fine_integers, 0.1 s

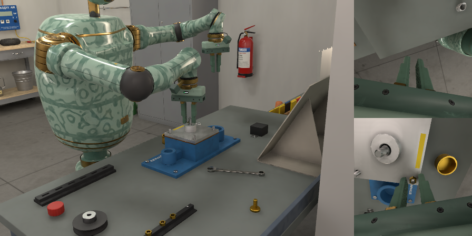R 416 -9 99, 0 0 -100, -100 -1 0, 22. L 418 361 212, 0 0 -100, -80 -59 0, 13. Base. Camera 799 -1126 491, -34 89 -31, 94 35 -4
41603,-904,9856,-22291,22130,19,2203,41849,36134,21202,28010,-14147,-23,1282,0,0,0

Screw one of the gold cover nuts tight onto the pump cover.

41653,-889,9910,-26989,16084,26,2203,41846,36124,21223,28014,-14149,-20,1282,-4,6,-2
